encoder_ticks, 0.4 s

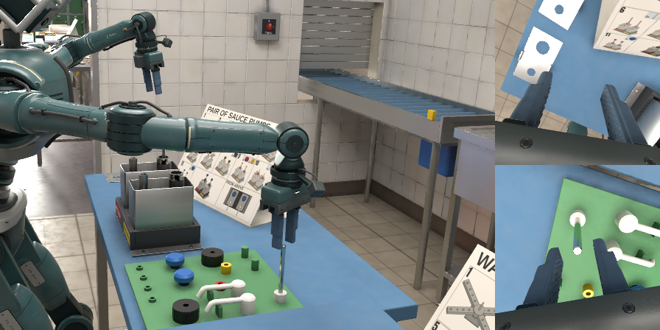R joints 89 38 -94 40 -87 86 -128, 607 -415 147, 0 0 -100, -77 -63 0, 34. L joints 129 84 -104 115 -83 105 -124, 370 410 317, 15 5 -99, 42 -91 1, 53. Torso joints 424. Base. Camera 318 -1485 623, 18 94 -28, 98 -18 4
3059,2480,983,2499,1055,3031,597,34,3517,2999,870,3352,1107,3246,634,53,424,0,0,2048

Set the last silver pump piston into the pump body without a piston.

3027,2472,984,2485,1055,3000,590,34,3517,3000,870,3353,1107,3246,634,53,424,0,0,2048
